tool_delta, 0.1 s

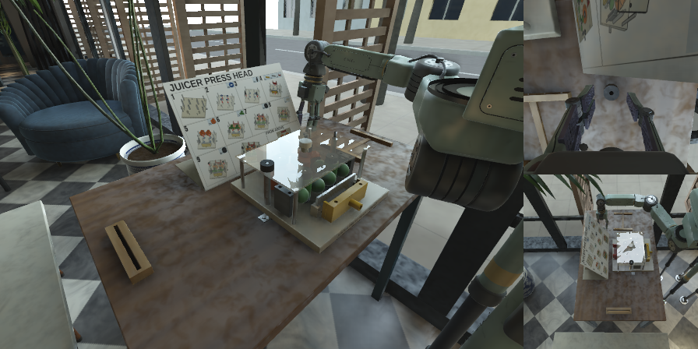R 158 365 909, -11 99 -8, -58 0 81, 53. Base. Camera 422, -1 54 84, 100 1 0

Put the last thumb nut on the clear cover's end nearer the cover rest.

R500500502 B500500500
